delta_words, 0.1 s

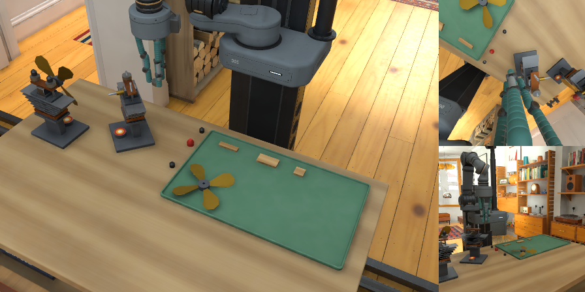R -149 677 1014, 2 100 0, -60 1 -80, 25. Base. Camera 899, 2 67 74, 100 -3 0

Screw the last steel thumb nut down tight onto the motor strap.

R left 24 up 15 near 3 ccw 20 tipleft 1 close 5 B500500500
